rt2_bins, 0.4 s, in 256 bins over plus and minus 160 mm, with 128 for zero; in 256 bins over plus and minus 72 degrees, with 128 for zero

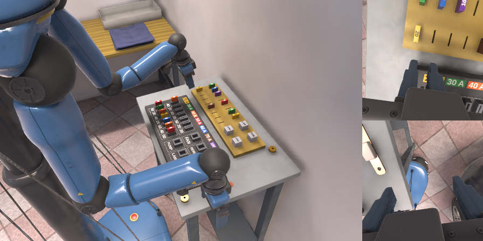R 364 -284 67, 0 0 -100, 0 -100 0, 94. L 522 309 90, 20 -1 -98, 0 -100 1, 18. Base. Camera 188 -635 806, 20 70 -69, 94 -34 -7

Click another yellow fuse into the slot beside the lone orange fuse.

0 128 128 128 128 128 128 0 164 140 113 128 128 128 205 128 128 128
